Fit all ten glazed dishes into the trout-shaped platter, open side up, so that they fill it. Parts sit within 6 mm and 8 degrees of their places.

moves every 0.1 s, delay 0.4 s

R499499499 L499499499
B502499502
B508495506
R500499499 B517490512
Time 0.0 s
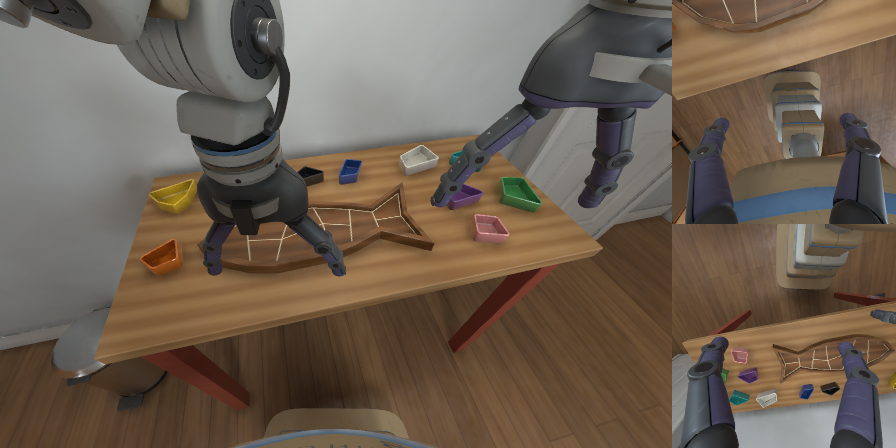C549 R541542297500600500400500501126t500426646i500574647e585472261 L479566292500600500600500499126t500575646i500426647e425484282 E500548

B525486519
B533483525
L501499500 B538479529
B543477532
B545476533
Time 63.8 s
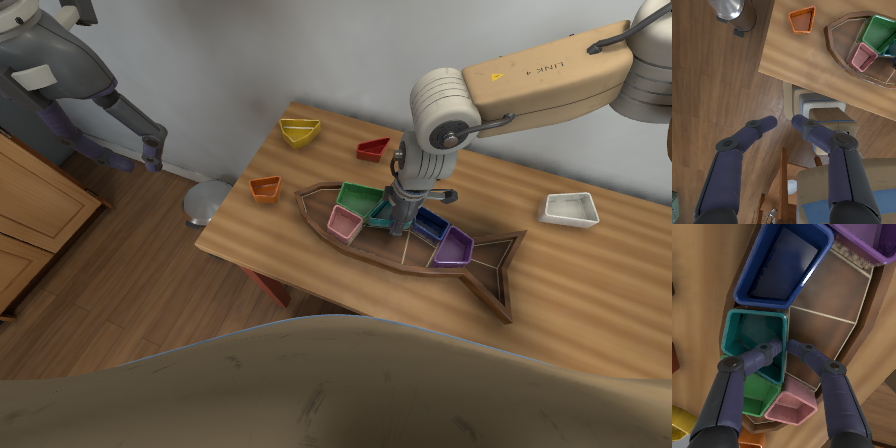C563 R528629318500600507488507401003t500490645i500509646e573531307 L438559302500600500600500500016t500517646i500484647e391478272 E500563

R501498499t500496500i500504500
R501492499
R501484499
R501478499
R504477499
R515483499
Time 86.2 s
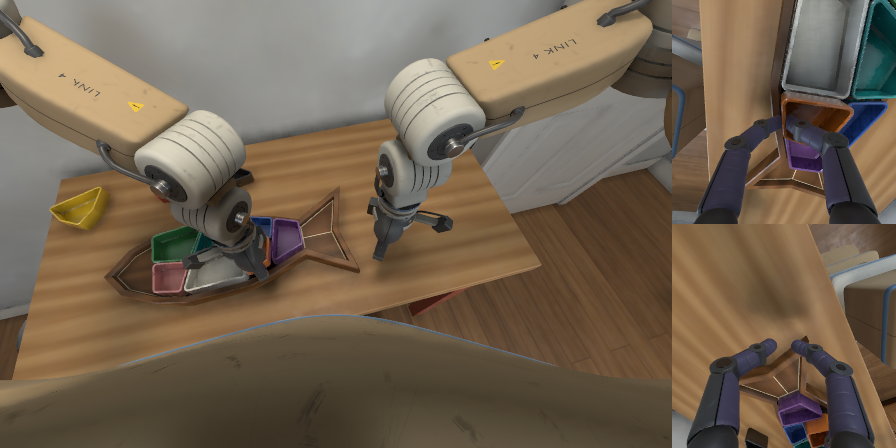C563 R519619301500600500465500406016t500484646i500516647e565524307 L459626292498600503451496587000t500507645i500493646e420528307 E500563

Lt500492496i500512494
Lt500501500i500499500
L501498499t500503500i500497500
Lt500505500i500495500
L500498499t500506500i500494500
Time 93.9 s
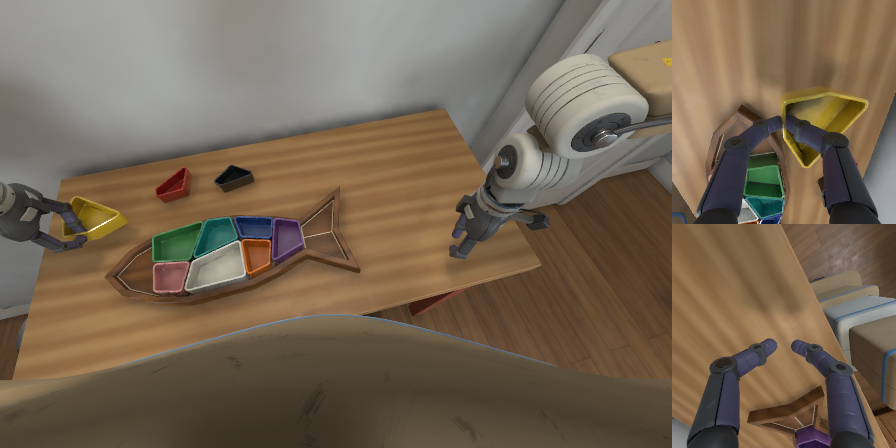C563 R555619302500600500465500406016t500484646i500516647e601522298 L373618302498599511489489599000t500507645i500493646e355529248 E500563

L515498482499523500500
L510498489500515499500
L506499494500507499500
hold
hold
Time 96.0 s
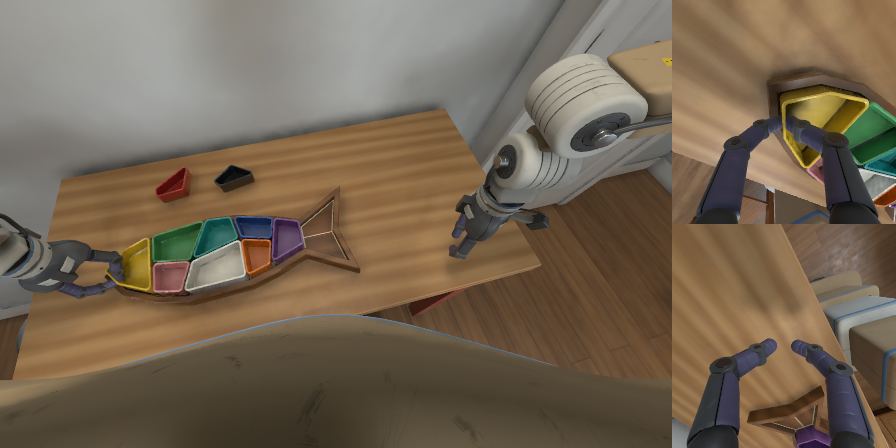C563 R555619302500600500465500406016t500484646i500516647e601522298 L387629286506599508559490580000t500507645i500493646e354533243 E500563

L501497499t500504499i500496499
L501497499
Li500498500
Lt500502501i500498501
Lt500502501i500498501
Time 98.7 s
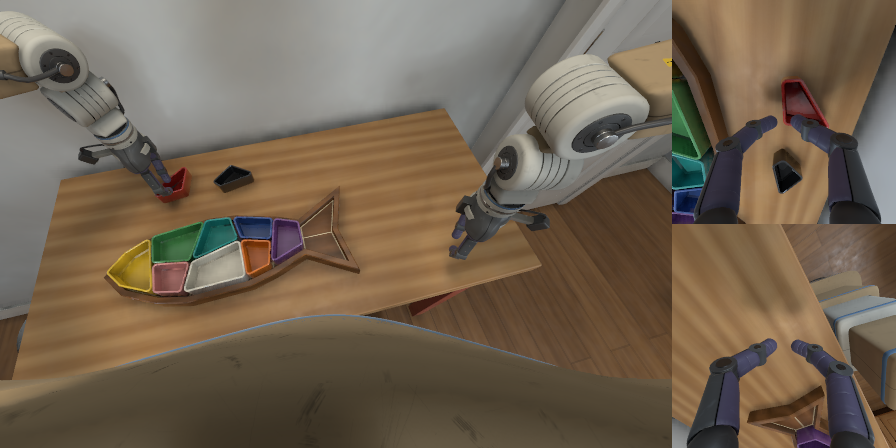C563 R555619301500600500465500406016t500484646i500516647e601522298 L398627342499600503463497593015t500516646i500484647e384533294 E500563

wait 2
L500499499
hold
L500499498
L500498498
hold
L501499499
L501503499
L502508499
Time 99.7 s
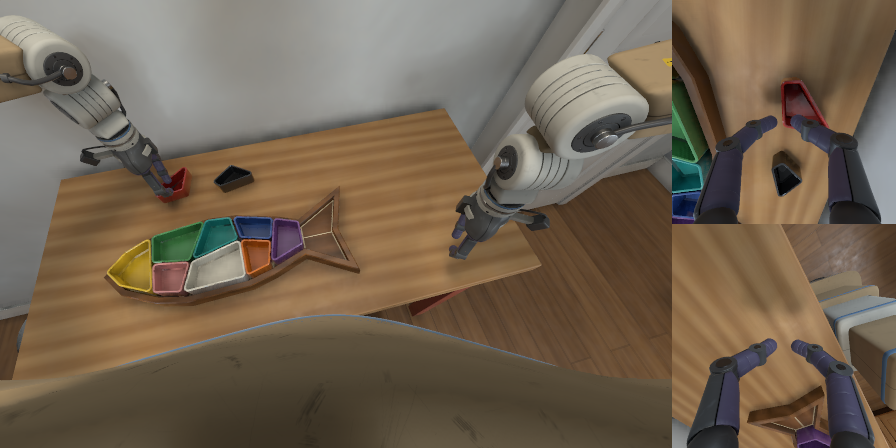C563 R555619301500600500465500406016t500484646i500516647e601522298 L398627341498600503464497593015t500516646i500484647e384533293 E500563

L502513499
L501515499t500495500i500505500
L500513498
L501508498t500495500i500506500
L501503498t500495500i500506500
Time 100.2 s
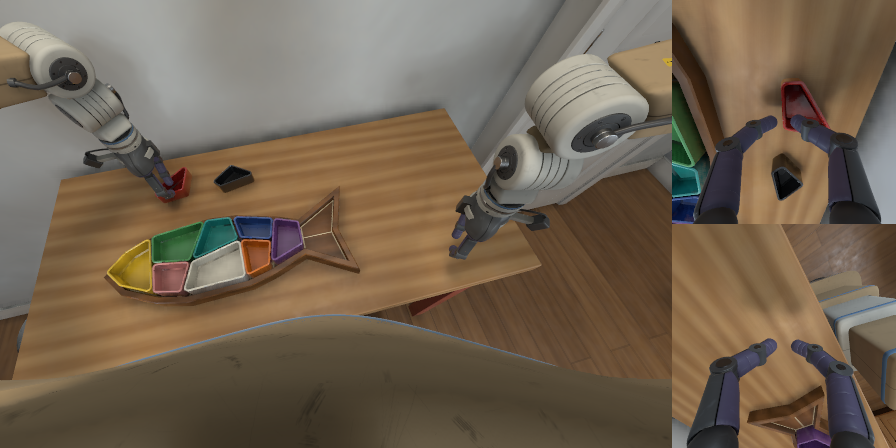C563 R555619301500600500465500406016t500484646i500516647e601522298 L398630342499600503463497593015t500516646i500484647e384534294 E500563

Lt500495500i500506500
Lt500501500i500506500
Lt500490495i500516492
L500499499t500479487i500531479
Lt500469480i500540468
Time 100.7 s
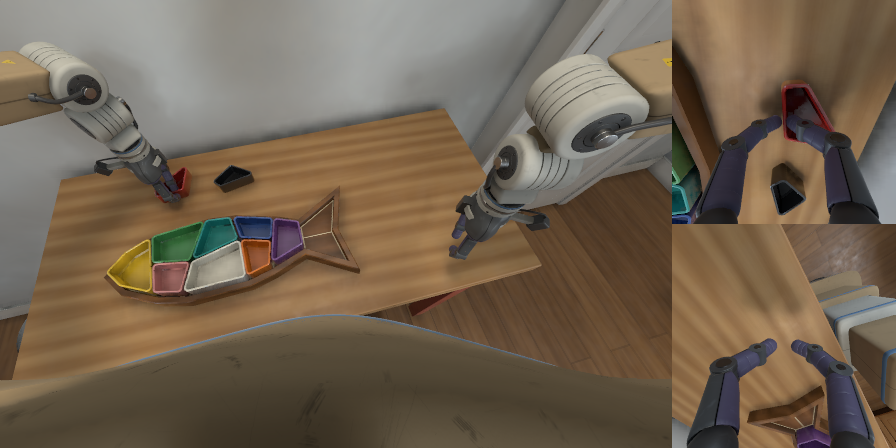C563 R555619301500600500465500406016t500484646i500516647e601522298 L398635342498600503463497593002t500509646i500491647e386538294 E500563

Lt500471481i500538470
Lt500471481i500538470
Lt500471482
L501496498i500539470
L501489498
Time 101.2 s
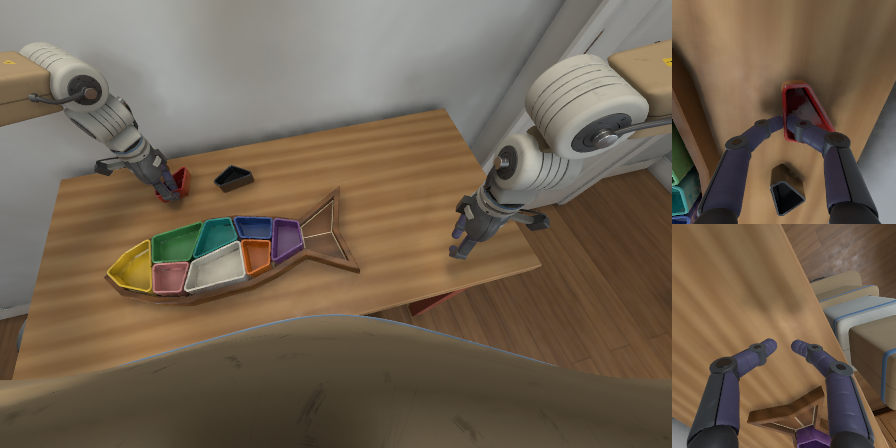C563 R555619301500600500465500406016t500484646i500516647e601522298 L398635342498600503463497593000t500508645i500495646e386538294 E500563

L501480499
L502467499
L507459497
L521465492500501500500
Re501501500 L537478488e507486505
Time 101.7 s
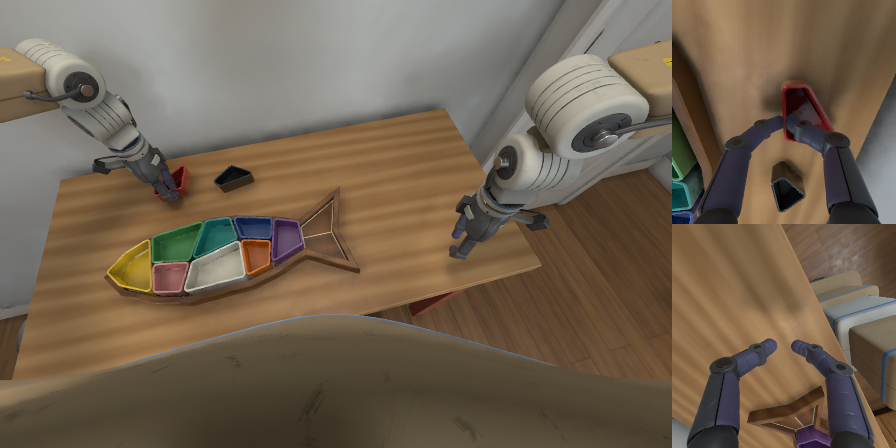C563 R555619301500600500465500406016t500484646i500516647e601522298 L398633341498600503463497593000t500508645i500494646e386537294 E500563

L554489483500502500500e516489511
L566495480500503500500e525493516
L572498478500504499500e533494519
L571500477499503499500e539497520
L571498478499503500500e547500520
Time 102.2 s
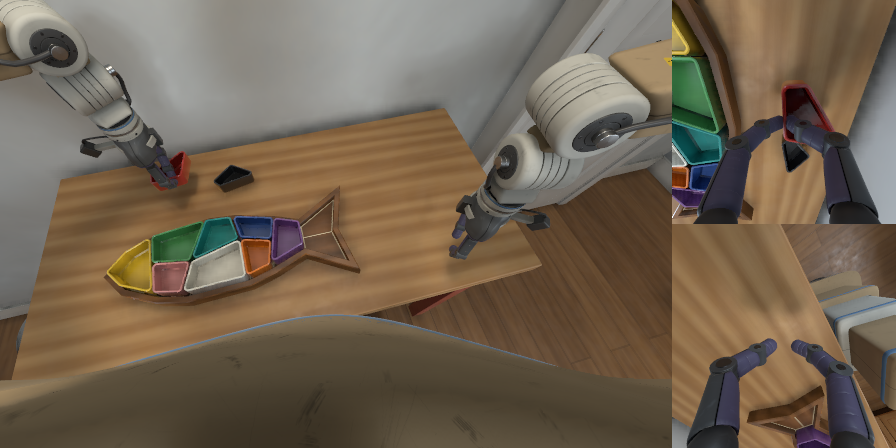C563 R555618301500600500465500406016t500484646i500516647e601522298 L409618339498600504464496593000t500508645i500494646e384528293 E500563

L570499478499503500500e553498518
L571498478500503499500e556495515
L569497479500503499500
L568499479500503499500
L562499480500503500500e559501500
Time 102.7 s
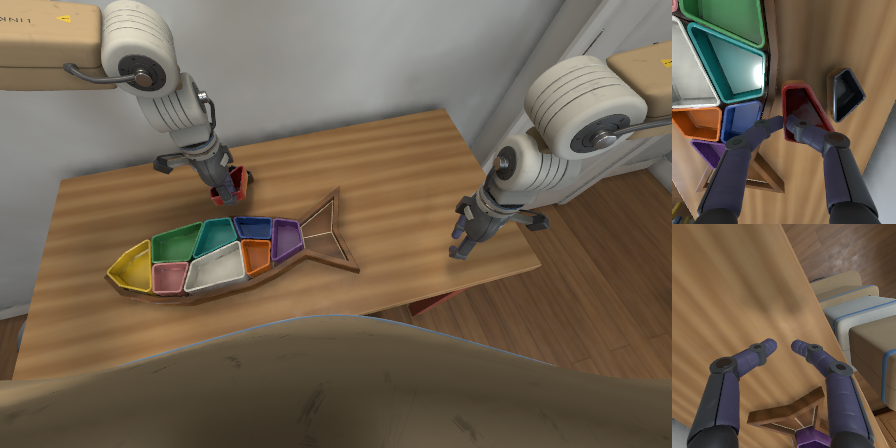C563 R555618301500600500465500406016t500484646i500516647e601522298 L445618328498600503470497595000t500508645i500494646e401525302 E500563

L553498483e551495497
L541498486500502500500e540495495
L524498492
L511499495500501499500
hold
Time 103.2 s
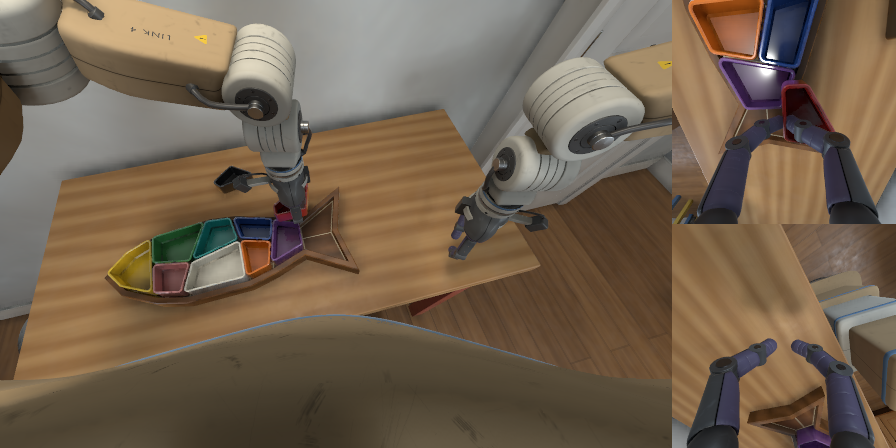C563 R555619301500600500465500406016t500484646i500516647e600522298 L479619318498600503475497597000t500508645i500494646e430525307 E500563

hold
hold
hold
hold
hold
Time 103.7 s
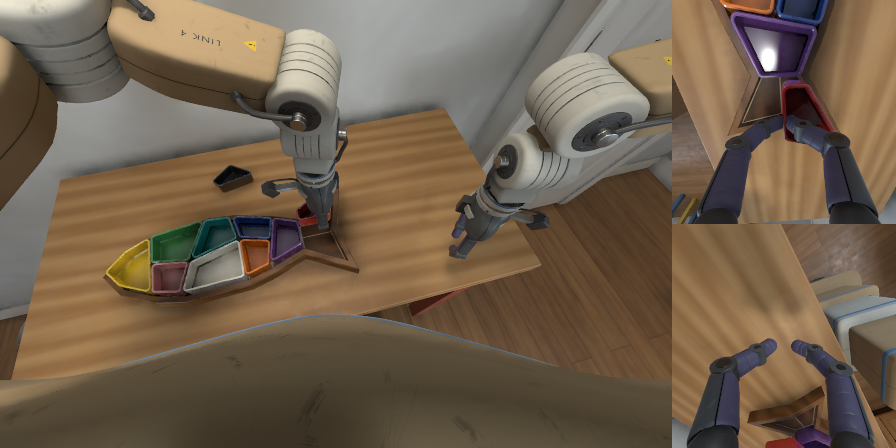C563 R555618301500600500465500406016t500484646i500516647e600522298 L488618315499600503477497597000t500508645i500494646e442524305 E500563

hold
hold
L498499499
L497499499
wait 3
L500501499501500500500
L500505498
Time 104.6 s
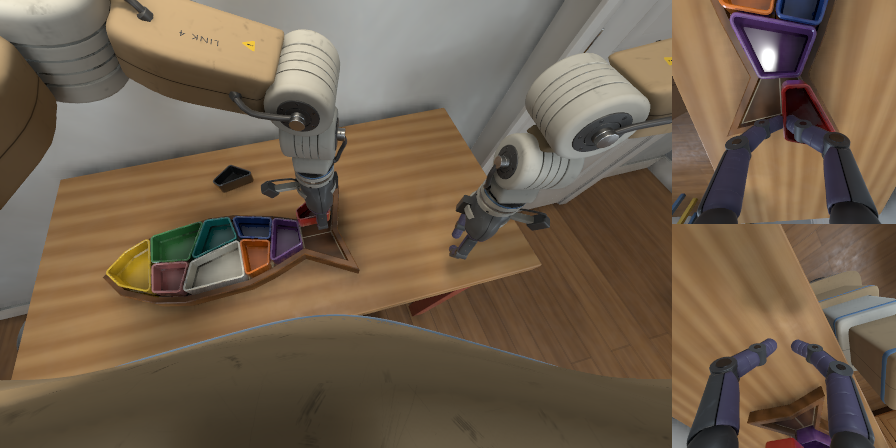C563 R555618301500600500465500406016t500484646i500516647e600522298 L488618315499600503477497597000t500508645i500494646e441524305 E500563

L500510498
L499513498
L499515499
L499516499
L499514499
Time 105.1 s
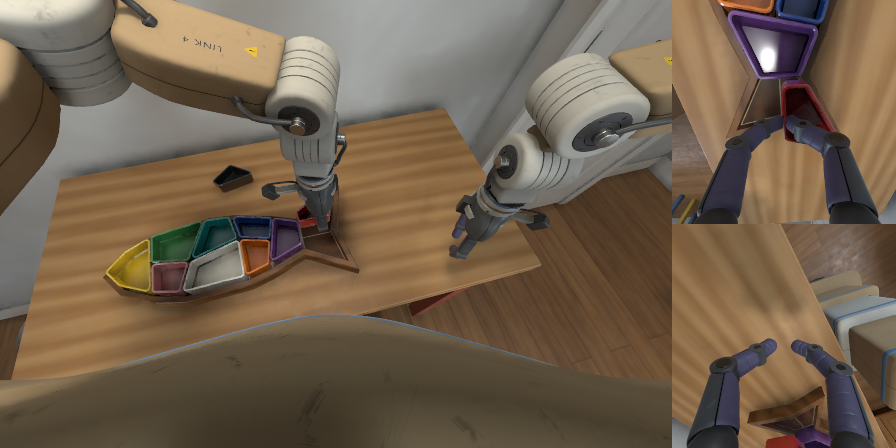C563 R555618301500600500465500406016t500484646i500516647e600522298 L488620315499600503477496597000t500508645i500494646e441525305 E500563

L499510499501500500500
L498506498
L499504498t500478487i500531479
Lt500492497i500512495
L499498499t500501500i500499500
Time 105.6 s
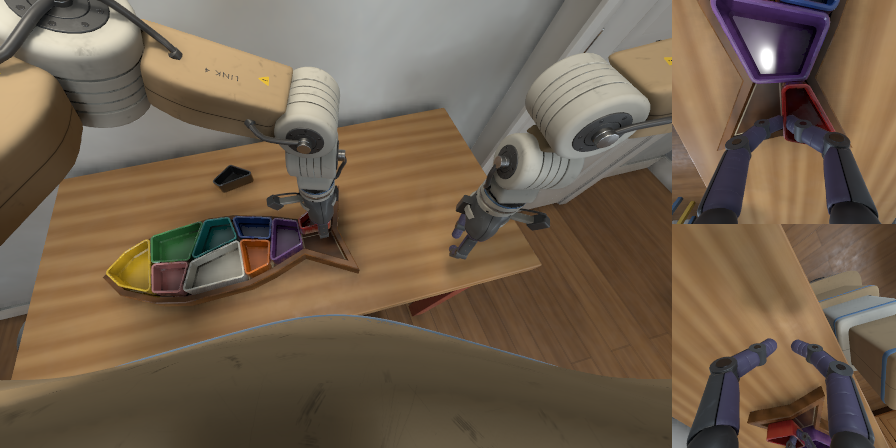C563 R555618301500600500465500406016t500484646i500516647e600522298 L488628315499600504477496597000t500508645i500494646e443530305 E500563

L499498499t500503500i500497500
L499498499t500505500i500496500
hold
Lt500502500
Li500496500
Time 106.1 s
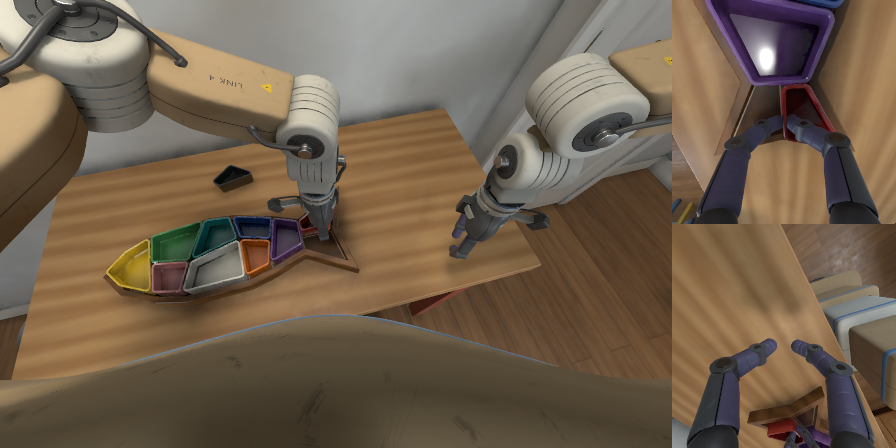C563 R555618301500600500465500406016t500484646i500516647e600522298 L488630315499600504477496597002t500510645i500492646e443532305 E500563

hold
L499497499t500502500i500495500
L499491499
L499483499t500503501
L498478499
L495476501
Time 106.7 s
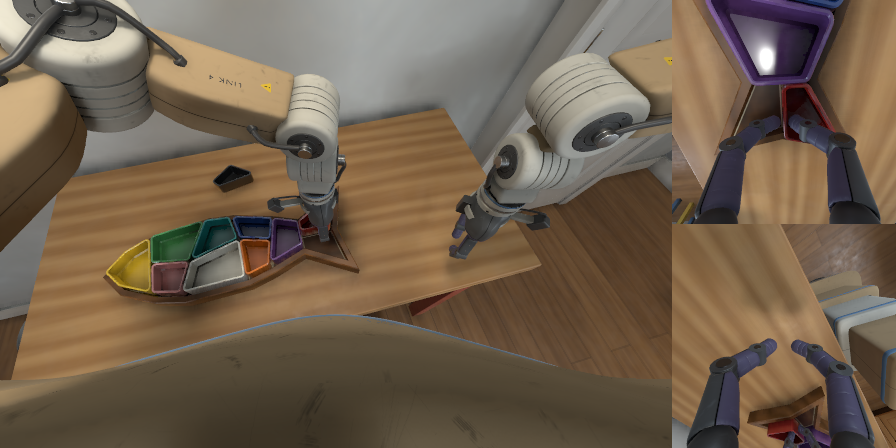C563 R555618301500600500465500406016t500484646i500516647e600522298 L488630315499600504477496597009t500514645i500488646e443532305 E500563

L484483507499498500500
L471492516499496500500
L456498525499495500500
L445499533499494499500
L440499536499493499500e459496500
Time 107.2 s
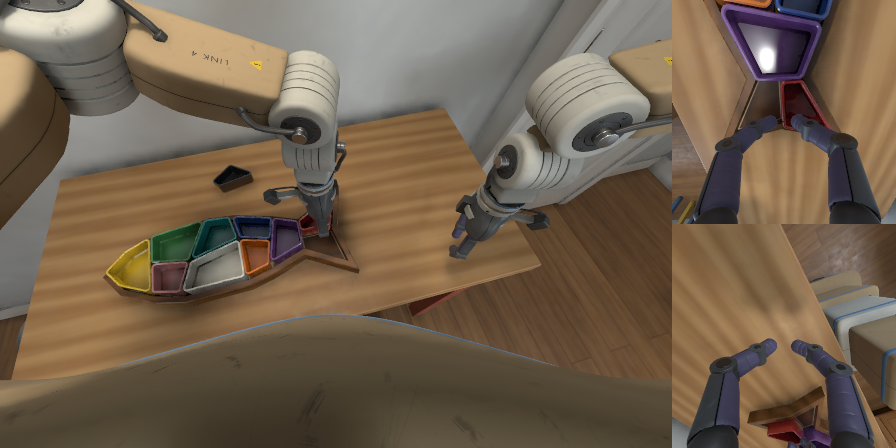C563 R555618301500600500465500406016t500484646i500516647e600522298 L487622315499600504477496597016t500517646i500484646e441526305 E500563

L438499536500493500500e463495498
L439498536500493500500
L440498535500493500500
L446500531499494500500
L456502526500495500500
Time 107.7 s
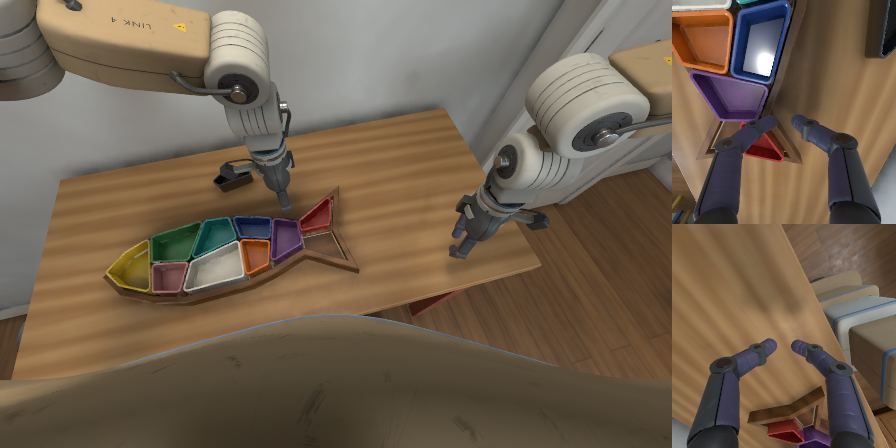C563 R555618301500600500465500406016t500484646i500516647e601522298 L466620329500600502468498595016t500517646i500484646e423524307 E500563

L470509518500496501500
L480516510
L491515504
L497511500501499500500
L500504499
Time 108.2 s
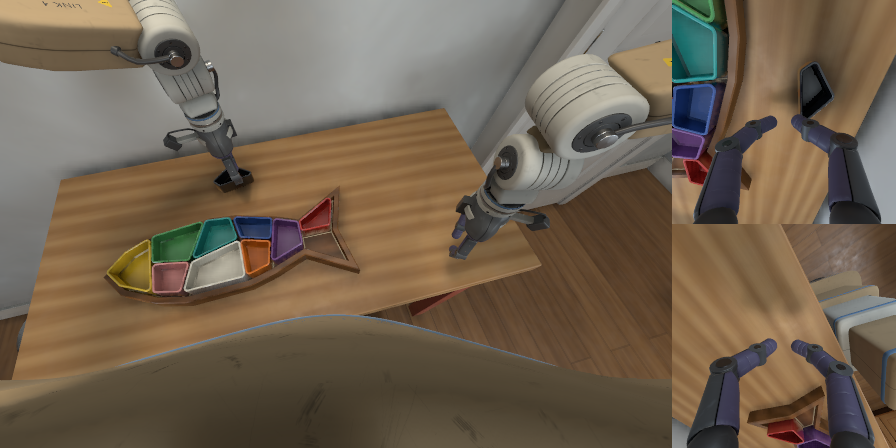C563 R555619301500600500465500406016t500484646i500516647e601522298 L438621346500600501458500591016t500517646i500484646e411524305 E500563

hold
hold
hold
hold
hold
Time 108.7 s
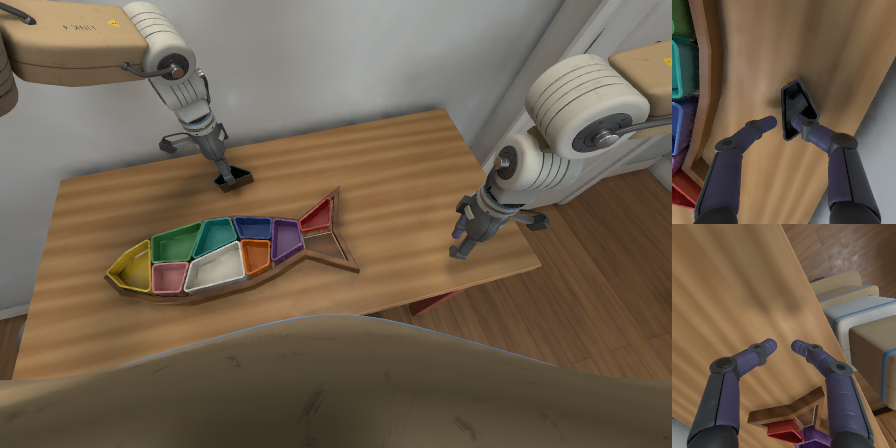C563 R555619301500600500465500406016t500484646i500516647e601522298 L432627350500600501455499589016t500517646i500484646e411530306 E500563

hold
L501498498
hold
L501498498
hold
L500499498
L500500498
L500504498500501500500
L499509498
L499514498
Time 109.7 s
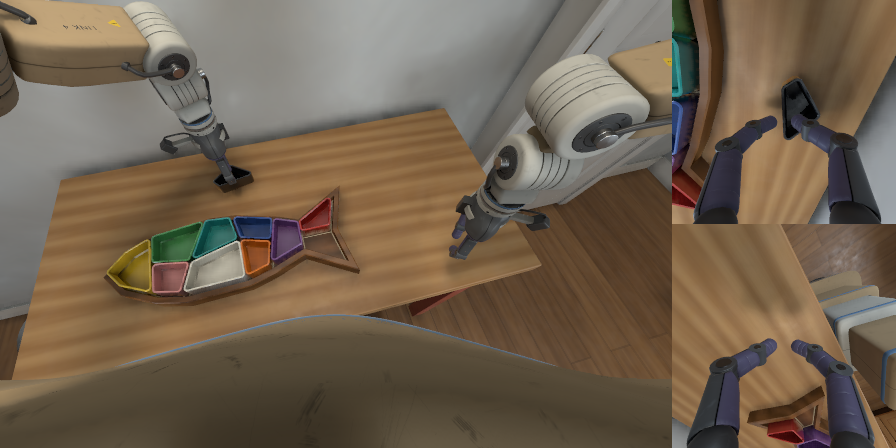C563 R555619301500600500465500406016t500484646i500516647e601522298 L433627349500600501455499589016t500517646i500484646e411529306 E500563

L499516498t500495500i500505500
L499513498
L499508498t500494500
L500504498t500494500i500505500
Lt500495500i500505500
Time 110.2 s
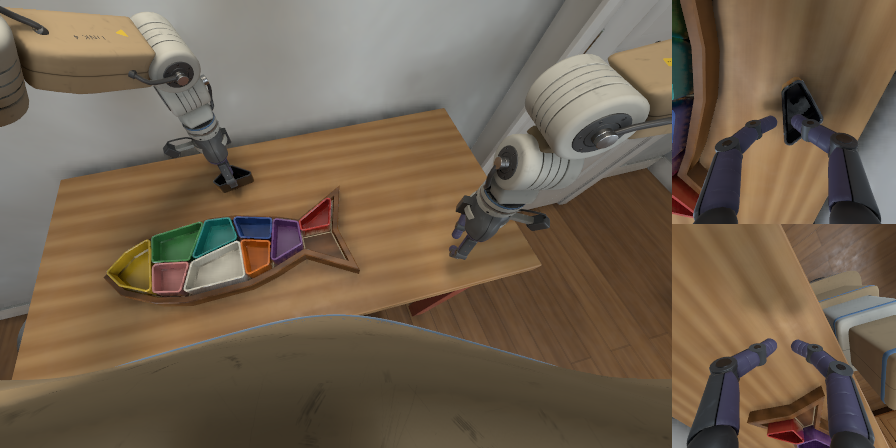C563 R555619301500600500465500406016t500484646i500516647e601522298 L433631349500600501456499590016t500517646i500484646e412532306 E500563

Li500505500
Lt500498499i500502499
Lt500487494i500518491
Lt500477486i500532479
Lt500470480i500541469
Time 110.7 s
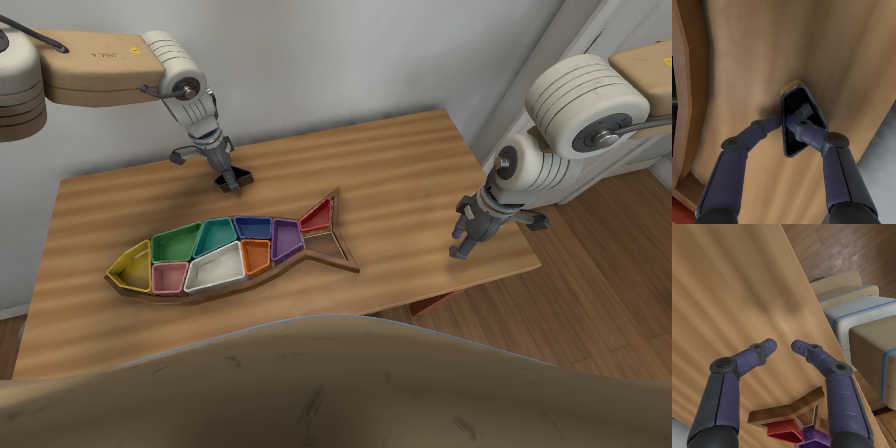C563 R555619301500600500465500406016t500484646i500516647e601522298 L433636349500600501456499590002t500509646i500490647e413535306 E500563

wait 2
L500497498
L500490498
L500482499
L500469498
L503461495500501500500
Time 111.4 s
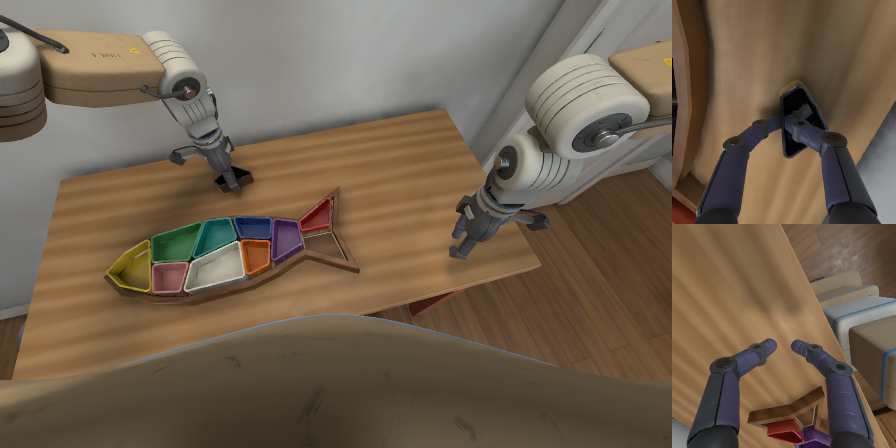C563 R555619301500600500465500406016t500484646i500516647e601522298 L433636349500600501456499590000t500506645i500492646e413535306 E500563

L512464488500505500500
L524475478500510500500
L538487467499514500500
L548495459499518500500
L553498454499521500500
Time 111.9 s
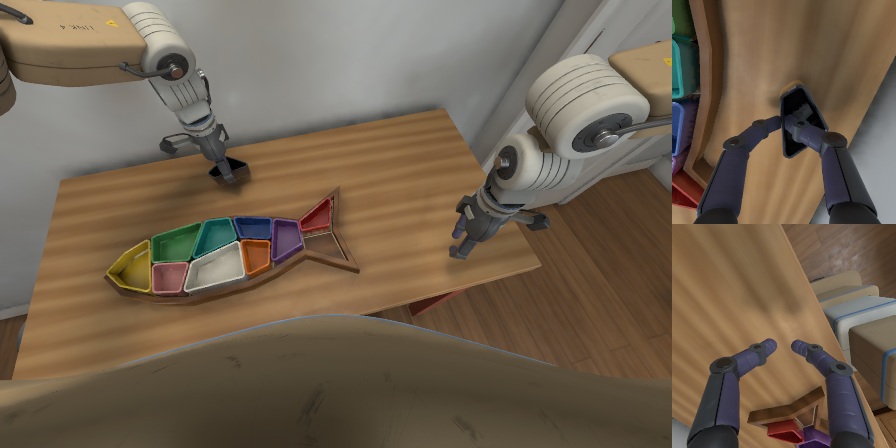C563 R555619301500600500465500406016t500484646i500516647e601522298 L433625349500600501456499590000t500506645i500492646e410528305 E500563

L554499453500521500500
L555499453500521500500
L554499454499520500500
L551498456499520499500e543498500
L548498458500519499500e542498498
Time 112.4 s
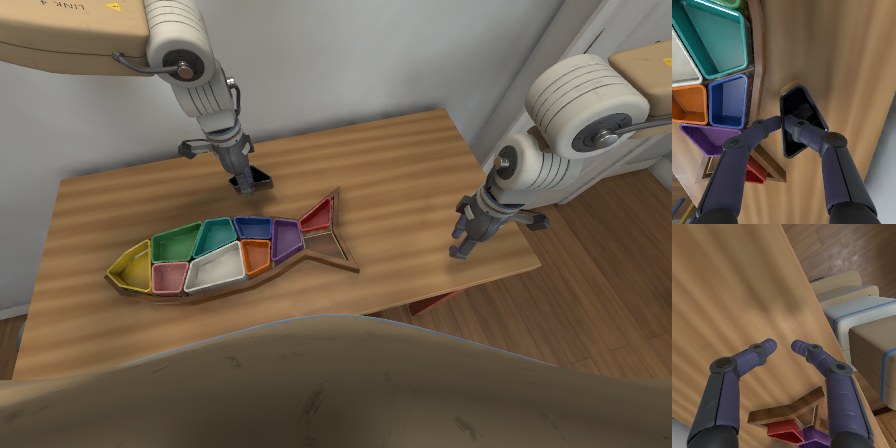C563 R555619301500600500465500406016t500484646i500516647e601522298 L455618330500600501485499599000t500506645i500492646e416522306 E500563

L537498467500515500500
L528499474499511500500
L516499485499506499500
L507499492500503499500
hold
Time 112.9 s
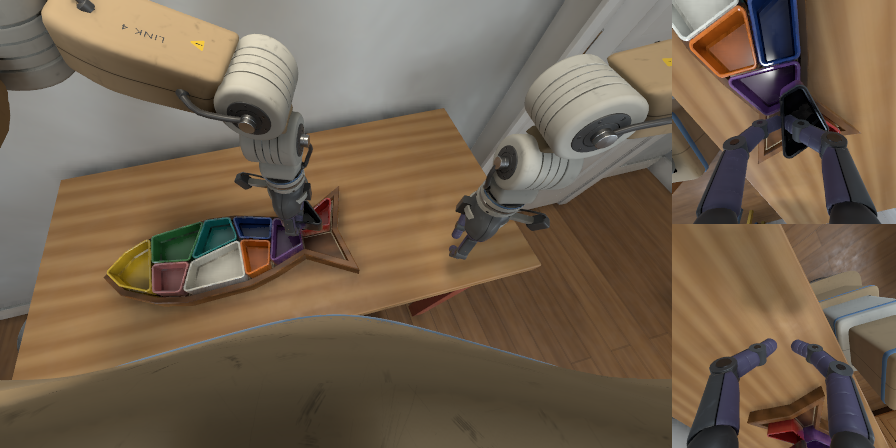C563 R555619301500600500465500406016t500484646i500516647e600522298 L479619310500600502517499599000t500506645i500492646e433522306 E500563

L500498498
hold
hold
hold
hold
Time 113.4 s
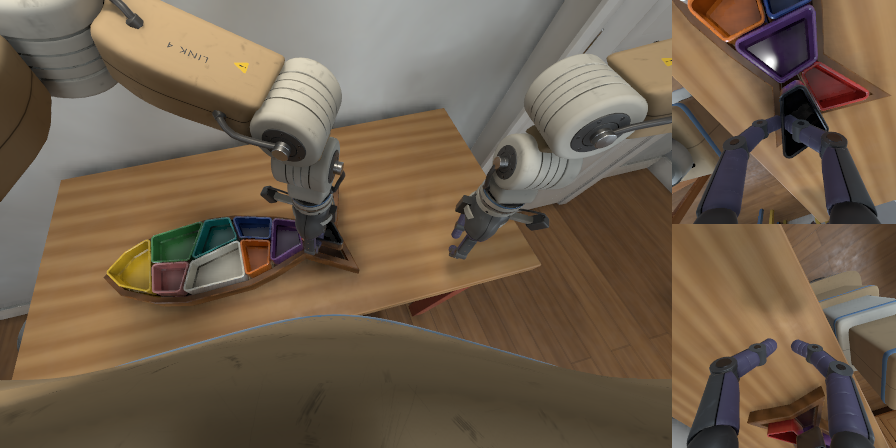C563 R555619301500600500465500406016t500484646i500516647e600522298 L488619303500600501528499596000t500506645i500492646e441522305 E500563

hold
L498499500
hold
L498499499
Lt500473483i500541469
hold
L499499499
L499501500499500500500
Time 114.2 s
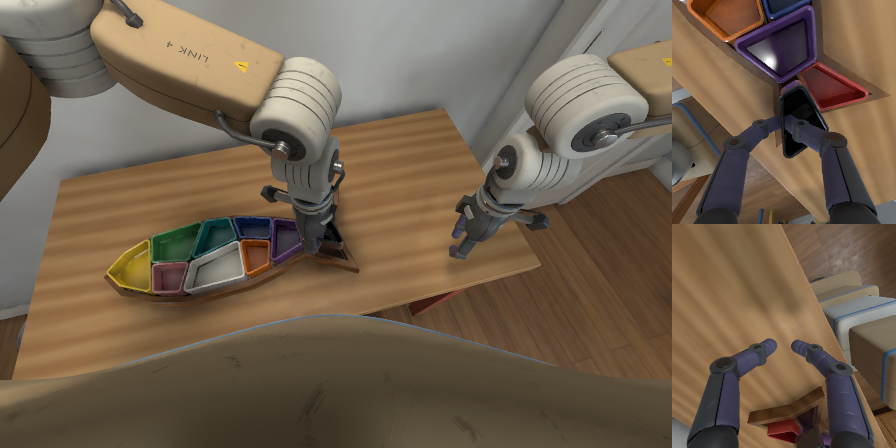C563 R555619301500600500465500406016t500484646i500516647e600522298 L488619303500600501528499596000t500506645i500492646e441522305 E500563

L499505500497500500500
L499510500
L499514499
L499516499
L499516499499499500500
L499513499
